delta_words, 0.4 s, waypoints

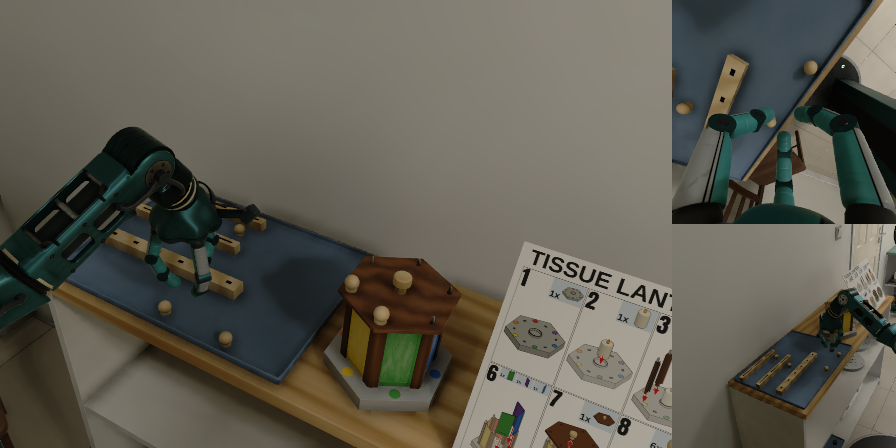R -177 568 646, 0 100 -3, -44 -2 -90, 29, tips 0 -22 153, 20 12 153, -20 12 153. Base. Camera 668, 4 57 82, 100 -8 0

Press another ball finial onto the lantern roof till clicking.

R left 49 down 44 away 20 tipaway 1 ccw 9 close 1i500500500m500500500 B500500500
